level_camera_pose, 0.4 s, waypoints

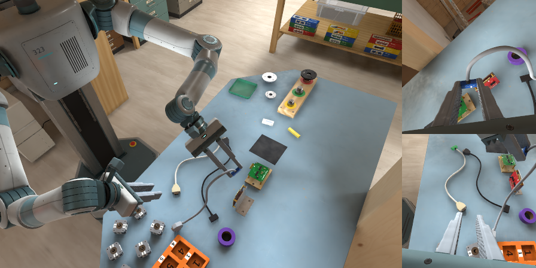R -186 725 371, 44 79 43, 71 0 -71, 28. L 68 719 440, 62 66 -42, -77 41 -48, 31. Camera 887, -4 77 63, 100 5 0
R454681343544579543571500429028 L517680360562566458423541452031

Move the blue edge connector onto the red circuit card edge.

L518690353564564456441503419001
